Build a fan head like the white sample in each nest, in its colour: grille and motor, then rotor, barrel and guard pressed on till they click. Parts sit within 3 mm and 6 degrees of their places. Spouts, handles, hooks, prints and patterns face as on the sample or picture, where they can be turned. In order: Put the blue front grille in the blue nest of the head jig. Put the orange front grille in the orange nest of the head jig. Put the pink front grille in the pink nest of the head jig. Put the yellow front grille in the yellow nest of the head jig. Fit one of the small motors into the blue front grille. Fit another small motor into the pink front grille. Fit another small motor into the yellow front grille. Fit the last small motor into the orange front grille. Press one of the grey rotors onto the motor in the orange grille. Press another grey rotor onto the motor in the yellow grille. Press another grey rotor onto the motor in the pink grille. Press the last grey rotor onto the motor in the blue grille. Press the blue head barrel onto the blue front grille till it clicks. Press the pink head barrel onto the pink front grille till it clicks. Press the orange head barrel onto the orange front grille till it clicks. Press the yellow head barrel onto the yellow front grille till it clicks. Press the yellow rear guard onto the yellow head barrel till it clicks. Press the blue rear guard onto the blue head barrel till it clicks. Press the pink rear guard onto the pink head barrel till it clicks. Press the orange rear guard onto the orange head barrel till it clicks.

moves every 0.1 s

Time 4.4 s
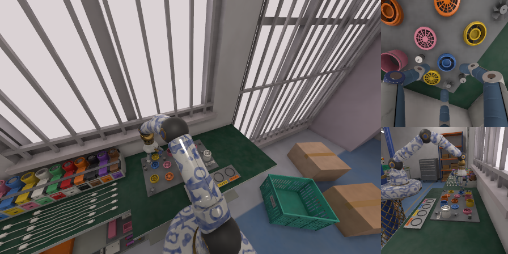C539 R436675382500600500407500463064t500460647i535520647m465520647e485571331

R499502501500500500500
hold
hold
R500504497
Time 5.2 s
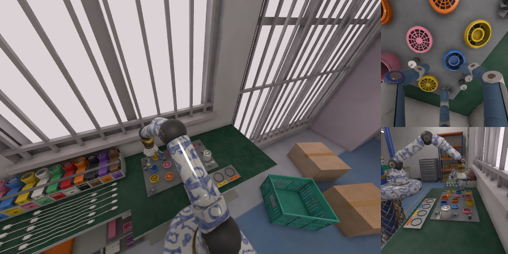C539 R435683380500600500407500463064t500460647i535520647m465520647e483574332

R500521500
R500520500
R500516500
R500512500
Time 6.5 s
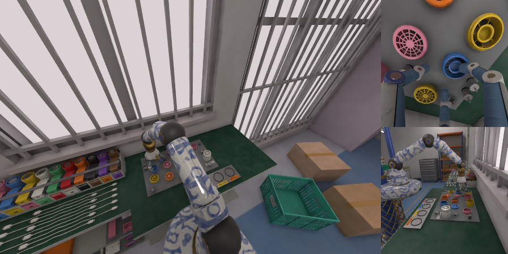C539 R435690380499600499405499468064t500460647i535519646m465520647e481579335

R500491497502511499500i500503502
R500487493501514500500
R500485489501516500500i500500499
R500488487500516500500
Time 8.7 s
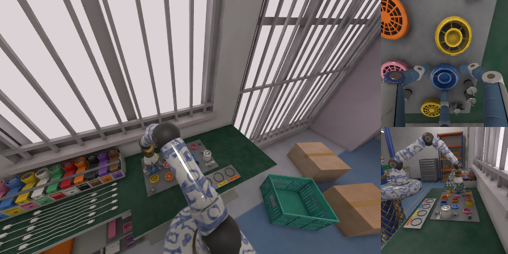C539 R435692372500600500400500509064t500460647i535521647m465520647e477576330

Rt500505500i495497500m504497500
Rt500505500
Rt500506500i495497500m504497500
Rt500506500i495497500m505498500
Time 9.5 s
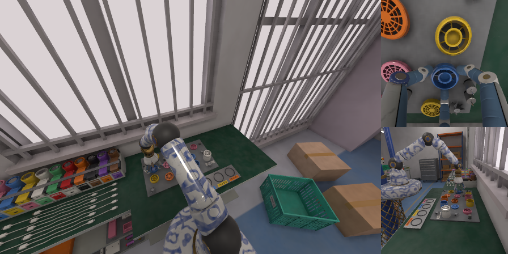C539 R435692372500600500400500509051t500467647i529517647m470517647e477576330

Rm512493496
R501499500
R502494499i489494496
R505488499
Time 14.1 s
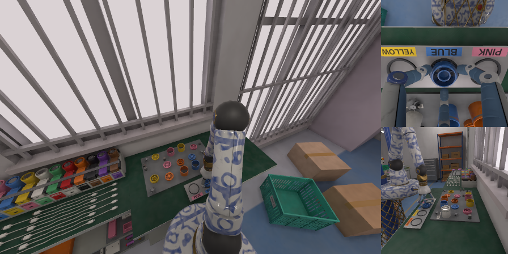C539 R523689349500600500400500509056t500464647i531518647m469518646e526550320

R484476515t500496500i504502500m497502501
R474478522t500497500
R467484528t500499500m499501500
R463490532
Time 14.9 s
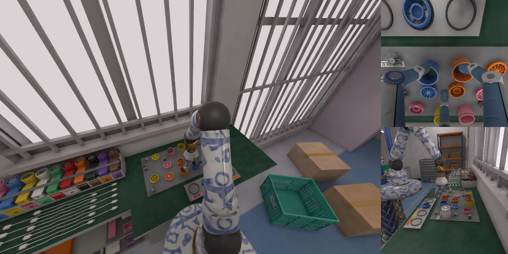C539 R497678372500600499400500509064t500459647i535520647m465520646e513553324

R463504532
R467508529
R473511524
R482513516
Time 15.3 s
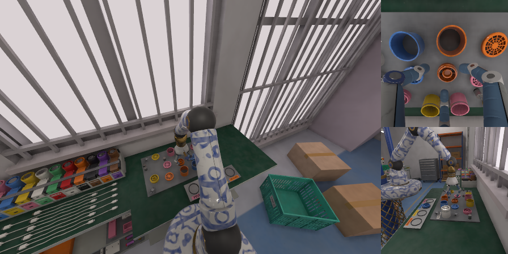C539 R482681384500600499400500509064t500459647i535520647m465520646e506562332

R491512508
R497507503
hold
hold
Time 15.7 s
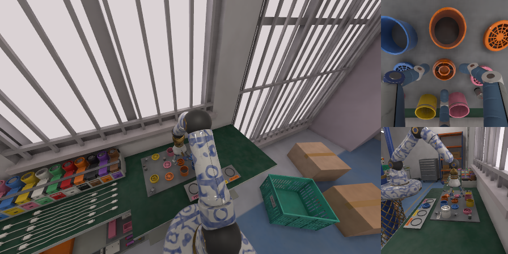C539 R480685386500600499400500509064t500459647i535520647m465520646e504565334

hold
hold
R500506501
R500513501e494507504
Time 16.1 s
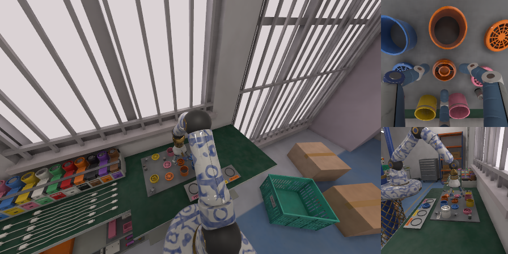C539 R480686386500600500400500509064t500459647i535520647m465520646e504566335

R500516501
R500514500
R501510500
R501507500
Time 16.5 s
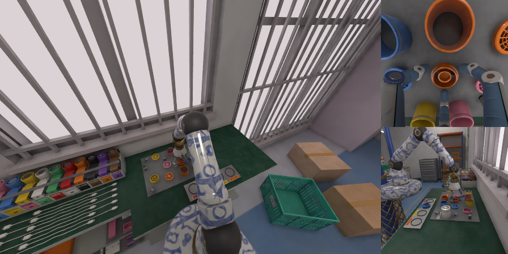C539 R480692386500600500400500509064t500459647i535520647m465520646e502569337

R500503500
hold
hold
Rt500505500i495497500m504498500
hold
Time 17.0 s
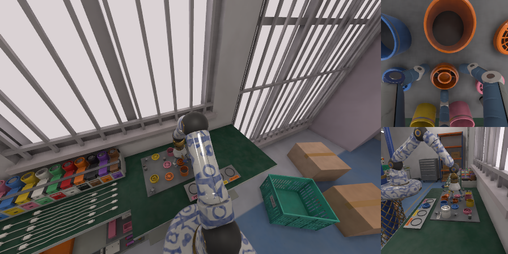C539 R480692386500600500400500509063t500460647i534519647m465520646e502570337

Rt500505500m504498500
Rt500505500i495497500m504498500
Rt500505500i495497500m504498500
Rt500502500i498499500m504498500
Rt500503499i496498498m504498499
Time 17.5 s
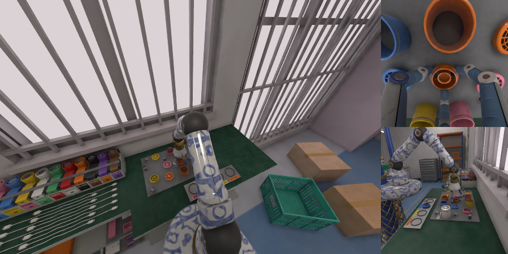C539 R480692386500600500400500509052t500466647i529517647m469518647e502570337

Rt500506498i491495497m508495498
Rt500509497i487493495m511493496
hold
R501496500i489494496m511494496
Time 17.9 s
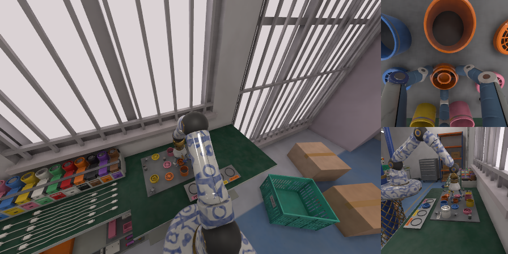C539 R480692386500600500400500509050t500467646i528516646m470517646e502570337

R501490499
R506481498
R515473497
R527471494
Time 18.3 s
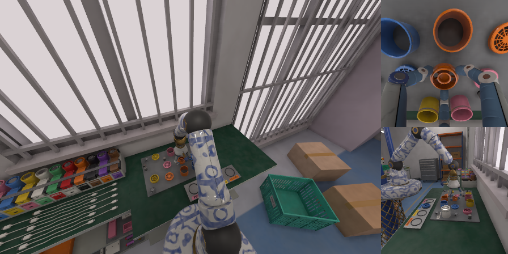C539 R483685386500600500400500509050t500467646i528516646m470517646e505564334

R540475491
R548483489
R552491488
R553497488
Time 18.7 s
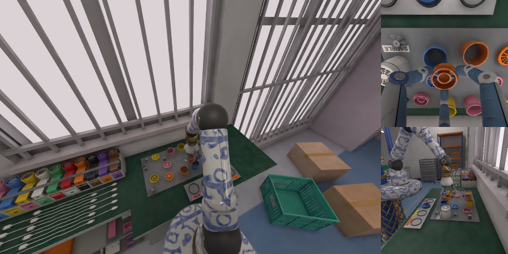C539 R502677381499600500400499509050t500467646i528516646m470517646e516556327

R553501488
R553504487
R554506487
R554507487
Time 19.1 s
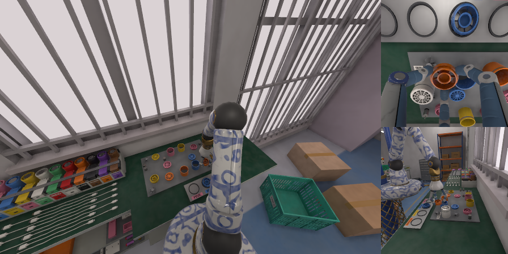C539 R525679376499600500400500509050t500467646i528516646m470517646e528554324

R553507488
R553507488
R553507488
R551507488
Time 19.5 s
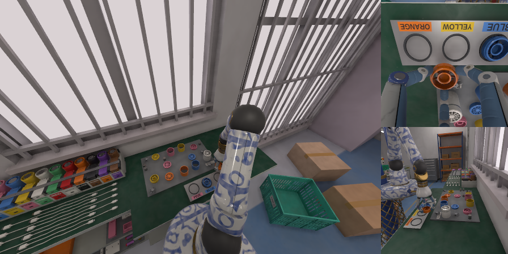C539 R548682371499600500400499509050t500467646i528516646m470517646e540555323

R546507489
R536508491
R523508494
R512507498
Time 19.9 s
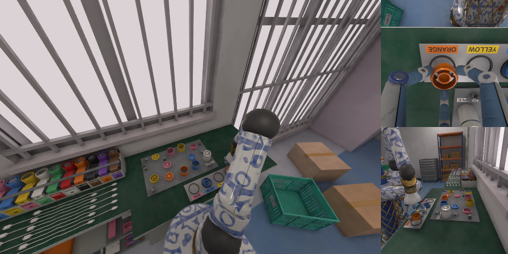C539 R564685367499600500400499509050t500467646i528516646m470517646e549558322

hold
hold
R499500499
hold
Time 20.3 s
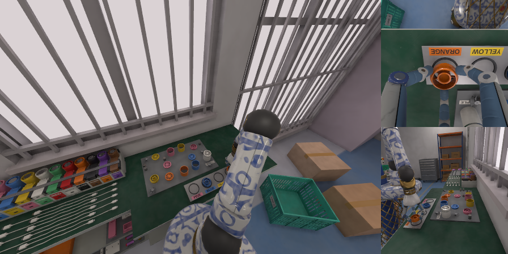C539 R565686367500600500400500509050t500467646i528516646m470517646e550558322

R499502500
R498507500i490493497m512495497
R498510500
R499509500
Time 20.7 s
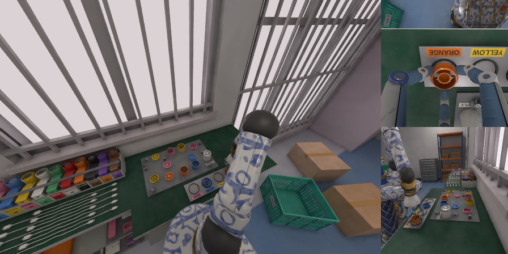C539 R564689367500600499400500509050t500467646i529516647m471517646e550560323

R500507500
R500505500i488494496
R500504500
R500503500
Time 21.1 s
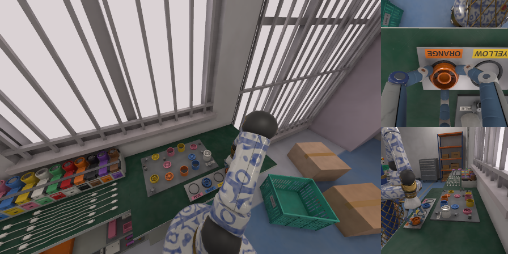C539 R564691367500600500400500509050t500467646i529515646m471518646e551561325

hold
hold
Rt500504499i494497499m505497499
R500500500t500501500i499500500m500500501
Rt500499500i501501500m499501500
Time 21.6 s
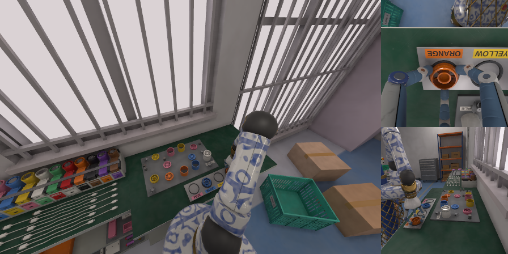C539 R564691367500600500400500509052t500466647i529516647m470518647e551561325

R500499500t500498500i501501500m499501500
R500493500t500498500i502501500m499501500
R498485501t500497500i502501500m498501500
R493476506t500495500i505503500m496502500
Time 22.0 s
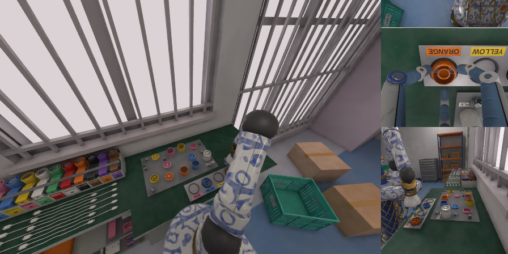C539 R564687367500600500400500509057t500463647i531517647m468519647e550559323

R487469513
R477469522
R468474529
R464481534500500500500i500501500
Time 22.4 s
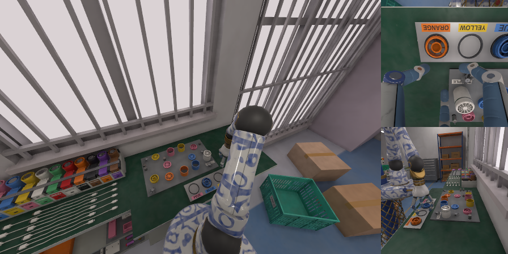C539 R553675378500600500400500509064t500460647i535520647m465520647e543555321

R462488536
R461494537
R460498537
R460500537
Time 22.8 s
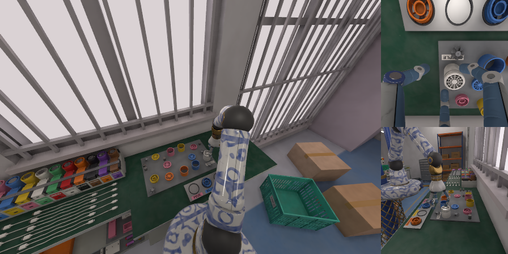C539 R536672393500600499400500510064t500460647i535520647m465521647e534559329

R460502537
R461504537
R461505537
R461508536
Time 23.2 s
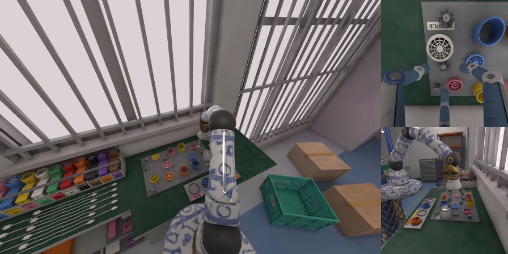C539 R519674410500600499400500510064t500460647i535520647m465521647e526569339

R462512535
R467516531
R473520525
R484520516
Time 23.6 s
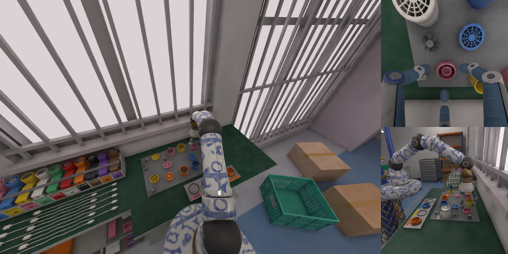C539 R505681422500600499400500509064t500460647i535520647m465521647e518585348

R493516508
R498509502
hold
hold
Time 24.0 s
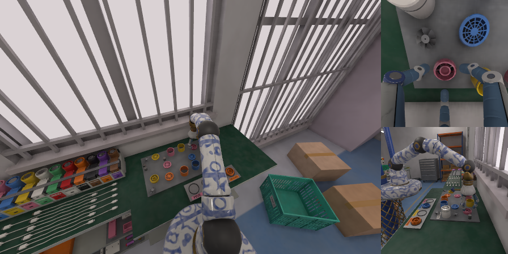C539 R504685423500600500400500509064t500460647i535520647m465521647e517589350

hold
R499507500
R498513500
R499515500
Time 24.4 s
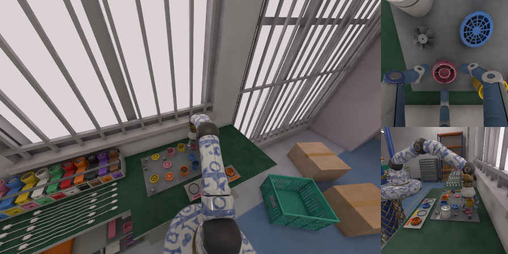C539 R504688423500600500400500509064t500460647i535520647m465521647e516591350

R500513500
R500510500
R500507500
hold
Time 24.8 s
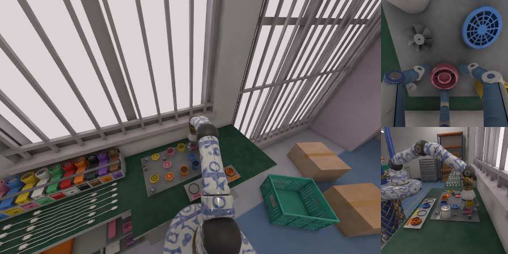C539 R504692423500600500400500509064t500460647i535520647m465521647e516594351

hold
R500500500
hold
Rt500503500i497498500m502498500
Rt500505500i495497500m504497500
Rt500505500
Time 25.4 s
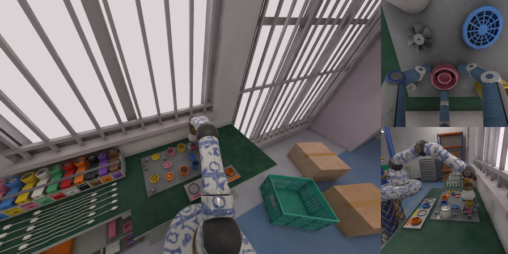C539 R504692423500600500400500509058t500463647i532518647m467519647e516594351

Rt500505500i495497500m505497500
Rt500505500i495497500m505497500
Rt500505500i495497500
Rt500503499i496498499m504498499
Rt500506498i492495497m508496497
Rt500509497i488493495m512493496
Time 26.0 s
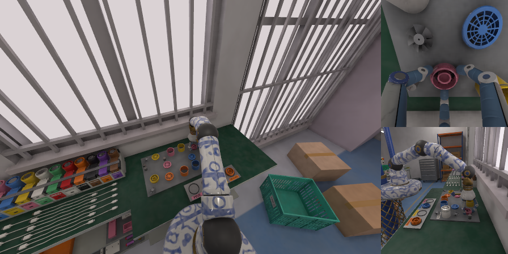C539 R504692423500600500400500509051t500466647i529517647m470517647e516594351

hold
R500499500
R500494499
R500487495
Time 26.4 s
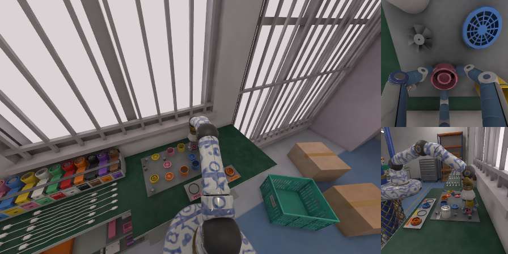C539 R504692423500600500400500509050t500467647i528516646m470517647e516593351

R500481485
R500478474
R500479462
R500484453
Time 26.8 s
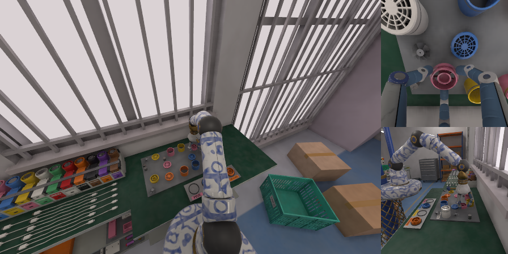C539 R504683412500600501400500509050t500467647i528516646m470517647e517578344

R499489450
R499492449
R499495448
R499497447
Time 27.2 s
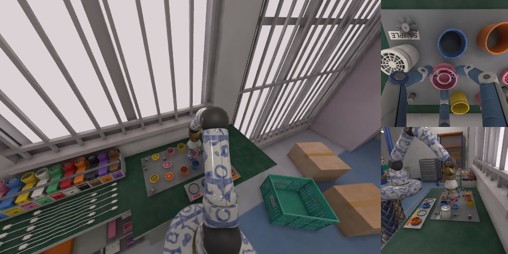C539 R504680390500600501400500510050t500467647i528516646m470517647e518561333

R499498447499500500500
R499499448
R499500448
R499500448
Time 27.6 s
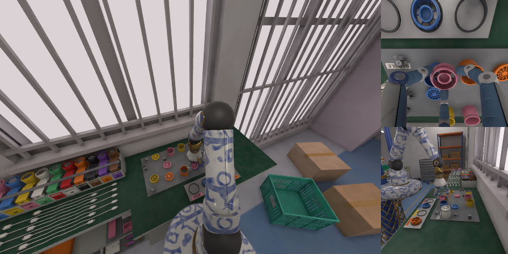C539 R504679368500600501400500510050t500467647i528516646m470517647e517551322

R500501448
R500503449
R499507454
R499511462
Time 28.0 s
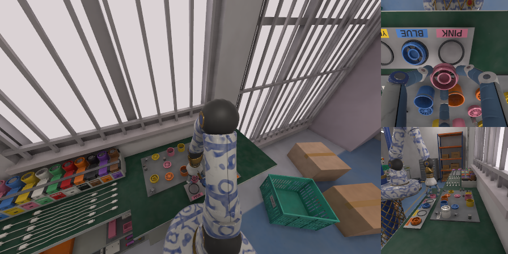C539 R503681346500600501400500510050t500467647i528516646m470517647e515545313

R500513475i490493496
R500513487
R500508495
hold
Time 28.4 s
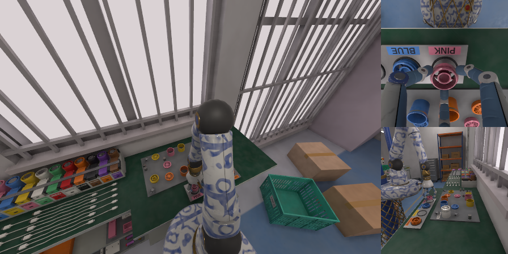C539 R503686339500600500400500510050t500467647i528516646m471517647e513547314

hold
hold
R499506500
R499511499
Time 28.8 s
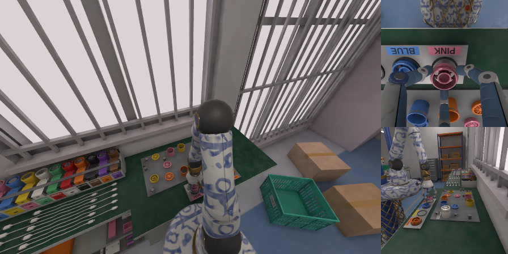C539 R503687339500600500400500510050t500467647i528516646m471517647e513547316

R500511499
R500508500
R500506500
R500504500
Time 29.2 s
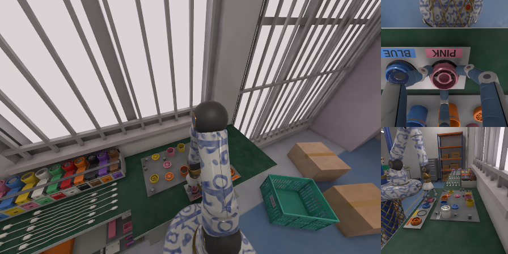C539 R503691339500600500400500510050t500467647i528516646m471517647e511550319

R500503500
R500503500
hold
hold
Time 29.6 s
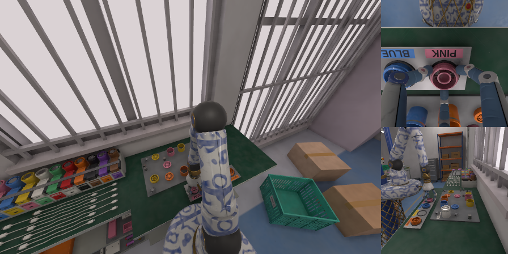C539 R503692339500600500400500510050t500466647i529516646m471516646e511550320

R500501500t500507498i492495498m508496498
R500500500t500502499i497498499m503499499
Rt500499500i500501500m499500500
R500498500t500499500i501501500m499501500
R499493500t500498500i501501500m498501500
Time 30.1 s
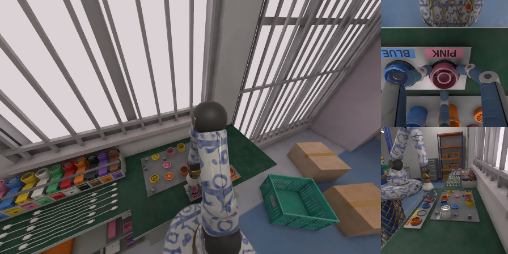C539 R503691339500600500400500510054t500465647i530517647m470517646e511550320

R496486501t500498500i502501500m498501500
R487478503t500495500i504503500m496502500
R477473506i504503500
R463477509
